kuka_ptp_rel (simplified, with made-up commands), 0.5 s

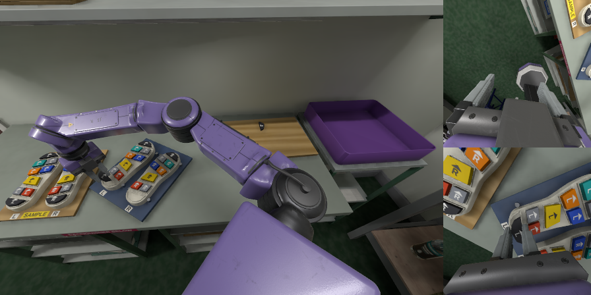R joints 100 10 73 55 76 101 13, 621 -65 924, -1 -1 -100, -4 -100 1, 23. L joints 152 52 44 92 -16 -120 69, 484 333 1131, 0 0 -100, 0 -100 0, 94. Torso joints 703. Base. Head -54 48. Camera 96 -63 1417, 39 -54 -75, -81 -59 0

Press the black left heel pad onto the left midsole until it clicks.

R: PTP_REL {A1 -0.51, A2 0.15, A3 0.03, A4 0.30, A5 -0.09, A6 -0.84, A7 0.59}
R: GRIP(0.0)
